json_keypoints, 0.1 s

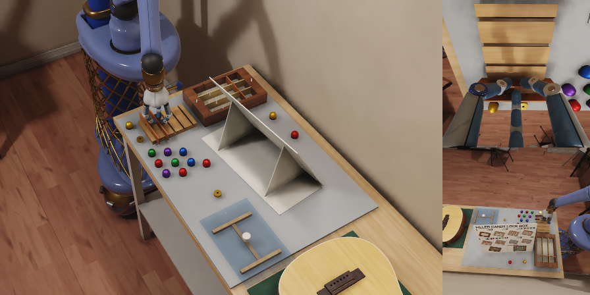R 440 -83 60, 0 0 -100, 86 -51 0, 17, tips 0 -17 147, 15 8 147, -14 8 146. Base. Camera 1756 -648 1441, -57 36 -73, 53 85 0
{"arm": {"points": [440.3, -82.2, 180.1, 424.1, -73.1, 60.1, 455.8, -92.0, 60.0], "thumb": [0.0, -16.6, 146.7], "index": [14.6, 8.4, 146.6], "middle": [-13.7, 8.0, 146.1]}, "base": [0.0, 0.0, 0.000]}

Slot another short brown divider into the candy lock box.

{"arm": {"points": [439.7, -81.7, 170.0, 423.6, -72.5, 50.0, 455.4, -91.5, 50.0], "thumb": [0.0, -16.2, 146.1], "index": [14.4, 8.6, 146.9], "middle": [-13.8, 8.0, 146.1]}, "base": [0.0, 0.1, 0.000]}
